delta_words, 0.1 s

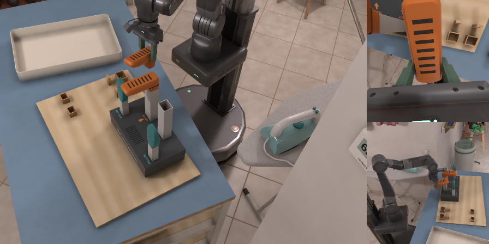R -72 1002 1064, -1 99 -14, -73 8 68, 49. Base. Camera 1278, 5 80 60, 100 -6 0

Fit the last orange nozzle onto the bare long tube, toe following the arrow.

R right 31 up 34 near 26 ccw 1 close 10 B500500500
